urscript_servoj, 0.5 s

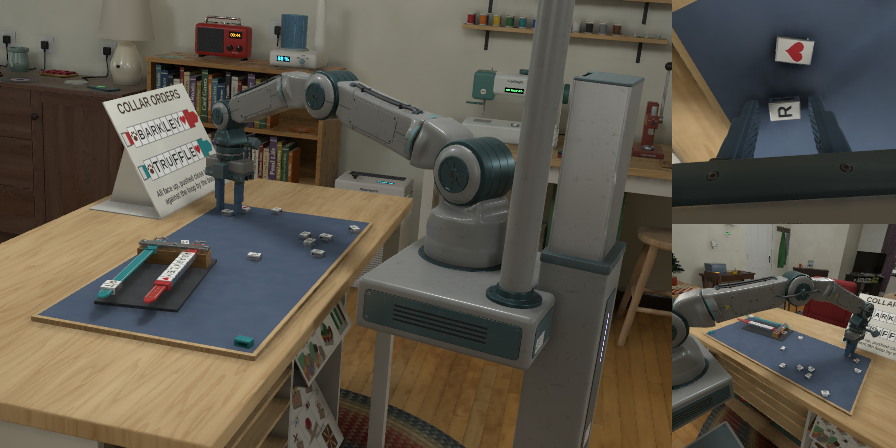R joints 20 73 0 40 -1 68 75, 714 -241 32, 0 -1 -100, -100 7 0, 42. Torso joints 516. Camera -403 1466 601, 42 -86 -28, -89 -45 6
servoj([0.3422, 1.2750, 0.0025, 0.6916, -0.0238, 1.1891, 1.3127])
rq_move(158)
set_torso([0.516])

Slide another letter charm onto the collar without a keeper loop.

servoj([0.3420, 1.2895, 0.0013, 0.6918, -0.0229, 1.1749, 1.3125])
